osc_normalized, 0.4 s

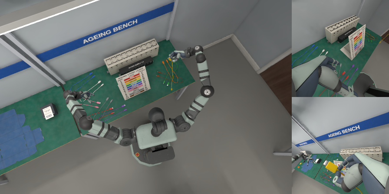R 516 -220 1425, -44 84 -32, 87 32 -37, 0, tips 14 29 91, 16 43 92, 5 38 53, -8 37 47. L 447 421 1177, -55 -59 -60, -81 19 56, 61, tips 13 11 103, 13 -89 104, 5 -37 62, -8 -34 56. Base. Camera -40 123 2523, 28 -9 -95, -24 -97 2

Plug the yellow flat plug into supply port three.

[0.000, 0.000, 0.000, 0.000, 0.000, 0.000, 1.00, 0.000, 0.000, 0.000, 0.000, 0.000, 0.000, 0.000, 0.000, 0.000, 0.000, 0.000, 0.000, 0.000, 0.000, 0.000, 0.000, 0.000, 0.000, -0.50, 0.000, 0.000, 0.000, 0.000, 0.000, 0.000, 0.000, 0.000, 0.000, 0.000, 0.000, 0.000, 0.000, 0.000, 0.000]
